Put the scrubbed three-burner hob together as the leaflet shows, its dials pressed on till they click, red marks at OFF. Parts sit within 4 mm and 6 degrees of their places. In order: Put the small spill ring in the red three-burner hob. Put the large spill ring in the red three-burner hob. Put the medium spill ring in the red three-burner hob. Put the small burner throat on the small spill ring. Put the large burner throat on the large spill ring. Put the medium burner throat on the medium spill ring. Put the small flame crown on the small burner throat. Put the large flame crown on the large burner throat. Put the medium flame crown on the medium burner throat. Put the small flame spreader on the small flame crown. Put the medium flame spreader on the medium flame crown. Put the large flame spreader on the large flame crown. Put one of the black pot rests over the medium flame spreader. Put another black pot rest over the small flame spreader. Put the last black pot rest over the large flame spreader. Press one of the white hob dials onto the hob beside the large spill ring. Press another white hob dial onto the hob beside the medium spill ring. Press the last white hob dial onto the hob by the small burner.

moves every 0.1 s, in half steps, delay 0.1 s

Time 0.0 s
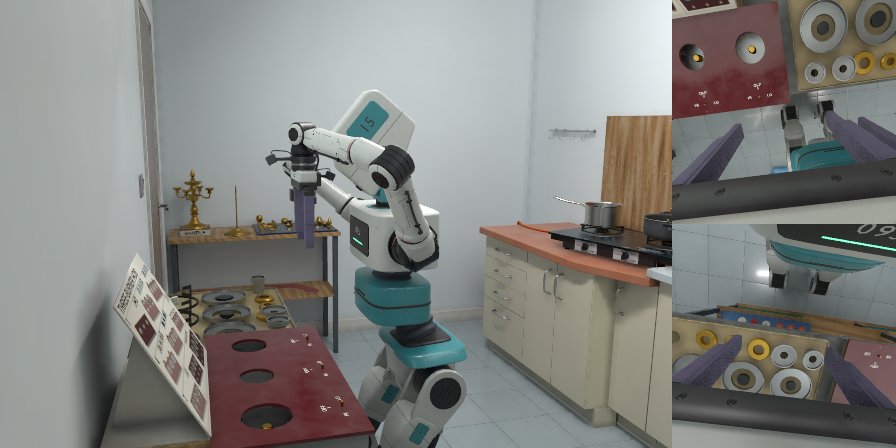C510 R476594695500600500524500403128e465540769 L478577638500600500476500597128e532528589

hold
R500494500 L500494500
R500482500e500482500 L500482500e500482500
R500466500e500464500 L500466500e500464500
R500454500e500456500 L500454500e500456500
R500450500e501456498 L500450500e499456502
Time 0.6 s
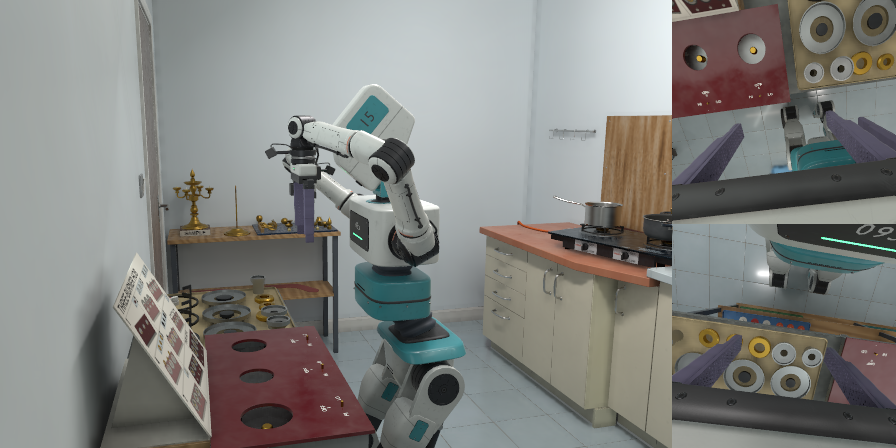C510 R476589695500600500524500403128e466536769 L478571638500600500476500597128e532524589

R500452500e501456498 L500452500e499458502
R500458500e500458500 L500458500e500458500
R500462500e500460500 L500462500e500458500
R500474500e497464500 L500474500e500462497
R500490500 L500490500
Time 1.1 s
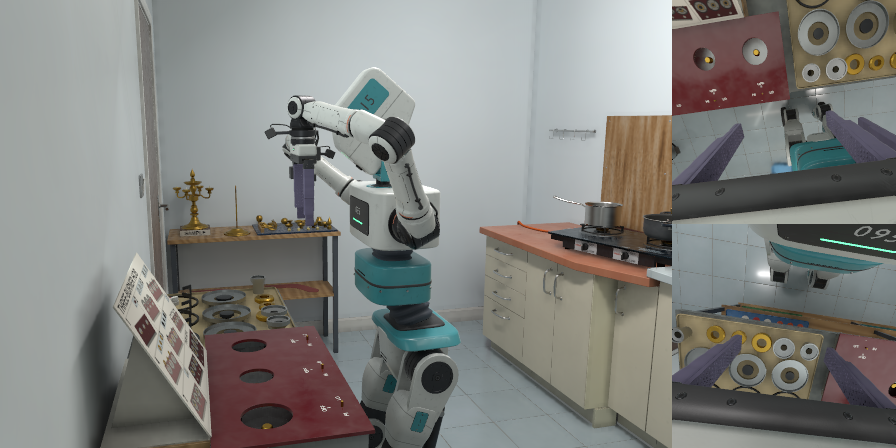C510 R476576695500600500524500403128e466523768 L478559638500600500476500597128e532510589

L500498500
hold
hold
hold
L500500500
B500500504
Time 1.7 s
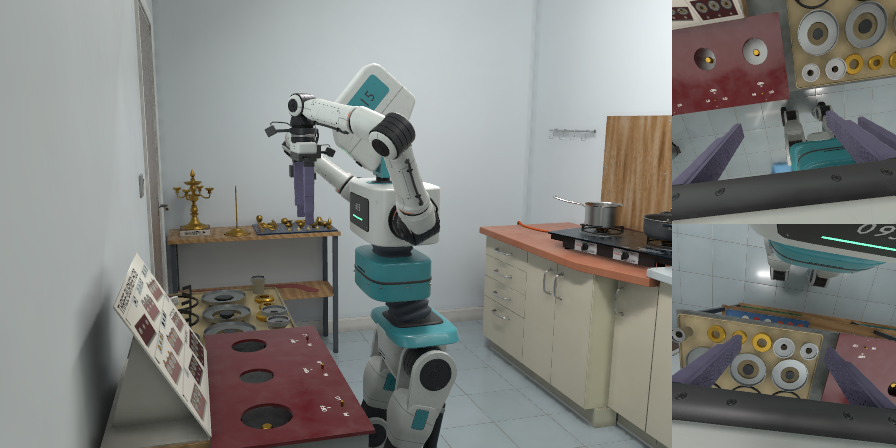C510 R476576695500600500524500403128e465522769 L478559638500600500476500597128e532509589

B500500510
B500500516
B500500523
B500500529
B500500535
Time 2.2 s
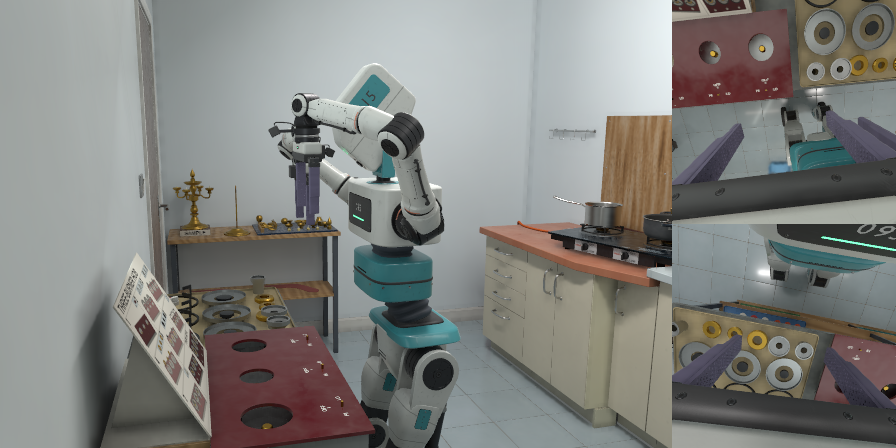C510 R476576691500600500529500404128e462522764 L482559634500600500470500595128e537509588

L501500498 B500500541
B500500547
B500500552
B500500557
R501500498 B500500562
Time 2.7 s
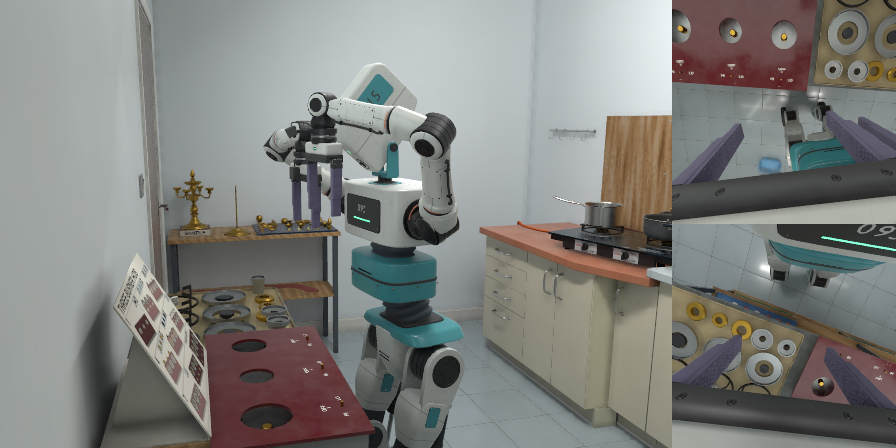C510 R478576678500600500546500411128e452522749 L493559623500600500454500589128e555510587

B500500566
B500500570
B500500573
B500500576
B500500579
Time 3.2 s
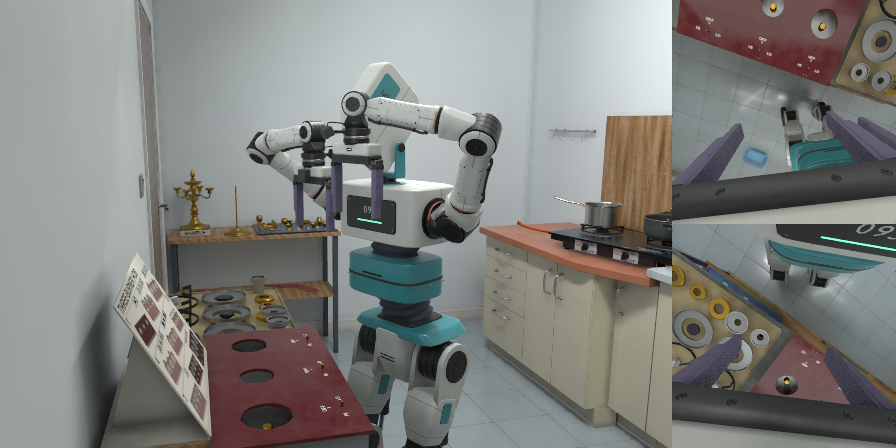C510 R485576659500600500567500426128e442522721 L515559610500600500432500574128e582510591

B500500581
L503500500 B500500582
B500500583
B500500584
B500500584
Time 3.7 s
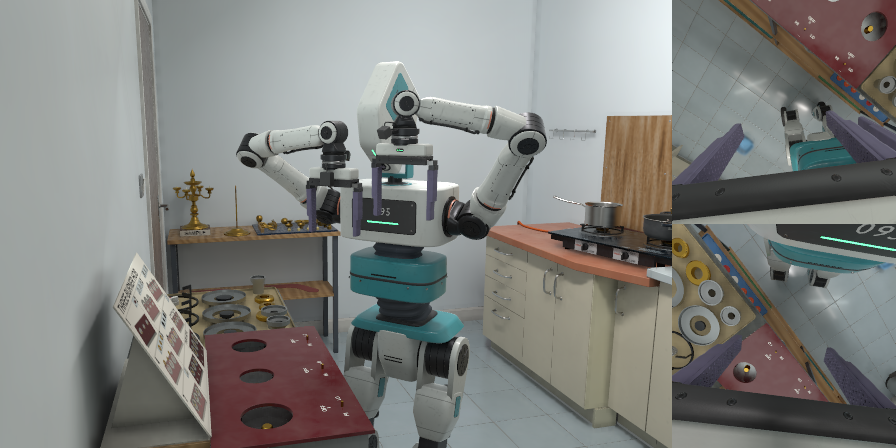C510 R502576638500600500589500454128e440522679 L546559602500600500411500546128e619510610

B500500583
B500500582
B500500580
B500500578
B500500576
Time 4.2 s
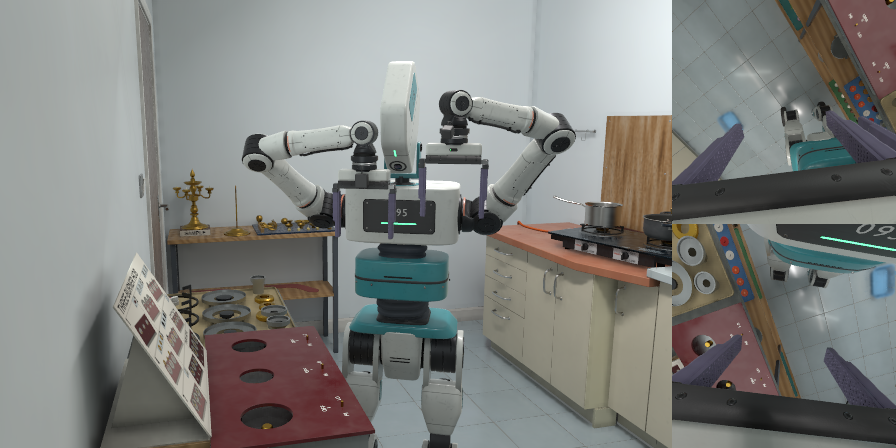C510 R522576626500600500599500483128e451522645 L575559605500600500401499516128e642510634

B500500573
B500500569
B500500565
L498498499 B500500561
B500500557
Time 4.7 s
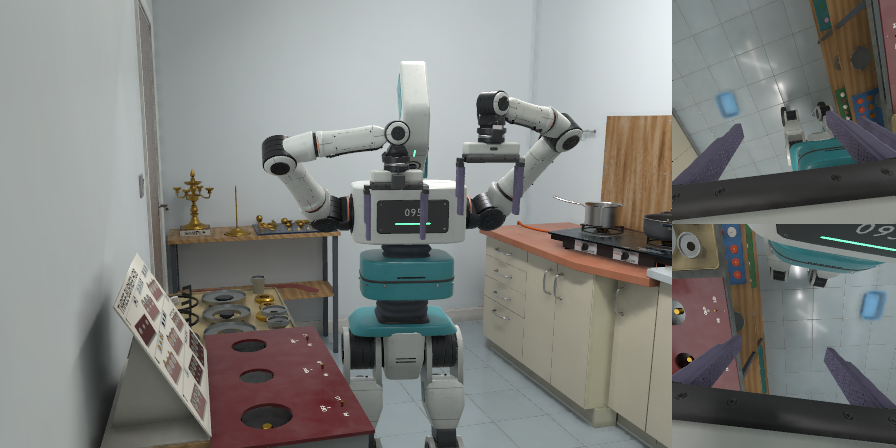C510 R539576620500600500600500507128e464522625 L596559613499600500400499493128e653510655

B500500552
B500500546
B500500540
R498500499 B500500534
B500500528
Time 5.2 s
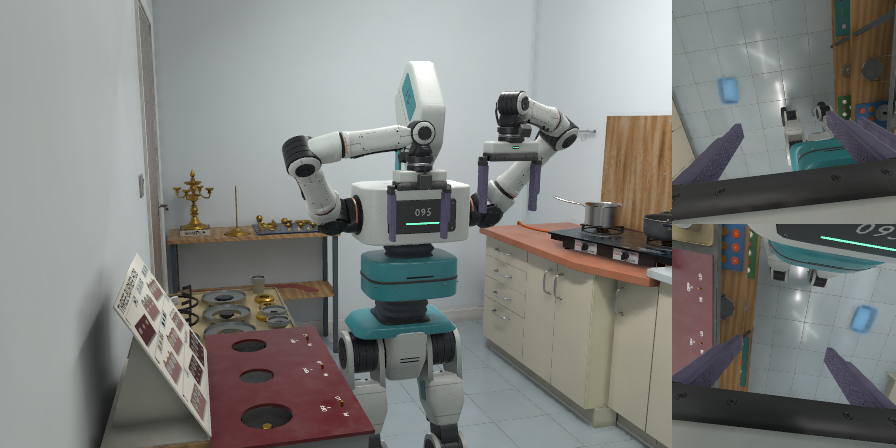C510 R553576619500600500597500525128e479522609 L610559622500600500403500475128e659510675

L498500499 B500500522
B500500516
B500500509
B502500503
B509500500
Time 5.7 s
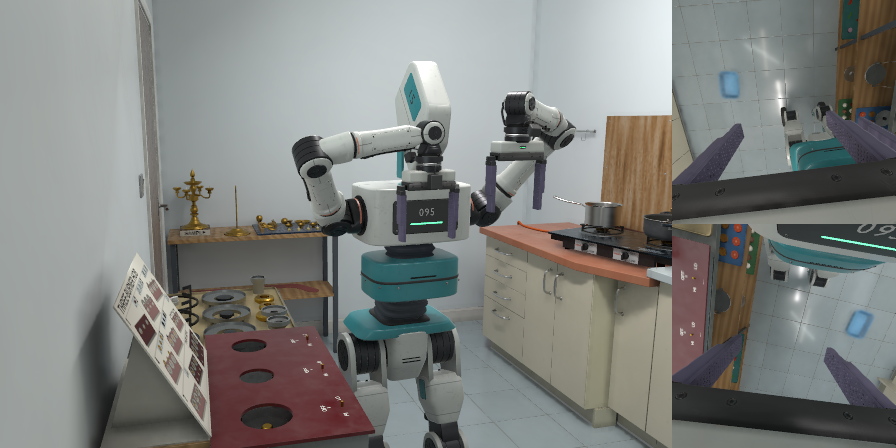C510 R558576619500600500595500531128e486522604 L614558626500600500405500469128e660510683

R498500499 B522500500
L501502496 B536500500
B547500500
B555500500
B560500500
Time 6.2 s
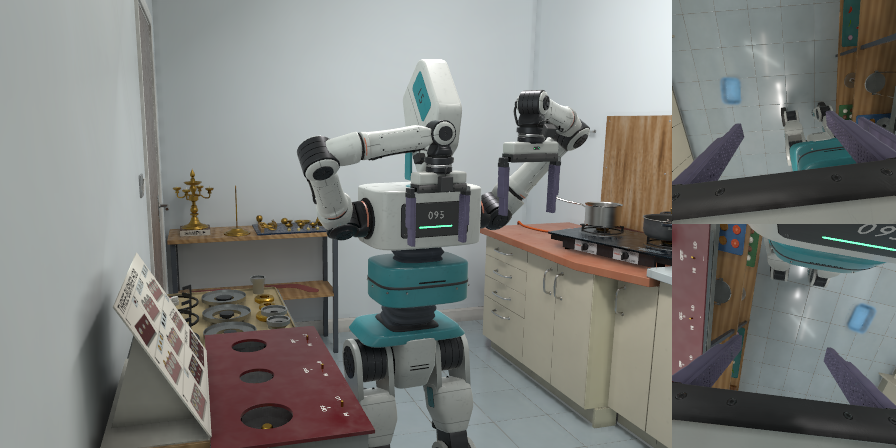C510 R563576603500600500595500531128e490522590 L620559610500600500405500469128e664510669

B561500500
B558500500
B551500500
B542500500
B531500500
